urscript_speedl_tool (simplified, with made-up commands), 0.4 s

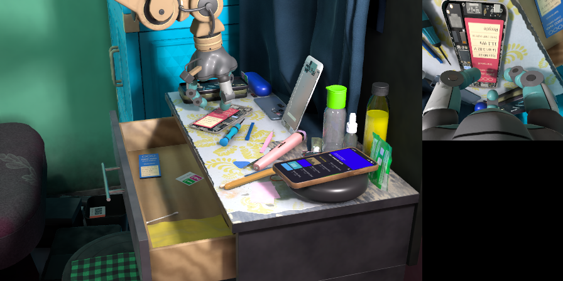R 1 436 1164, 11 99 7, -49 0 87, 46, tips 0 -33 120, 28 16 120, -29 17 119. Camera 1224, -1 42 91, 100 3 0

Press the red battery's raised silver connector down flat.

speedl(in_tool([0.007, -0.015, -0.014, 0.24, 0.04, -0.37]), a=5)
rq_move(193)
set_thumb([0.000, 0.012, 0.001])
set_index([-0.005, -0.004, 0.002])
set_middle([0.006, -0.002, 0.000])
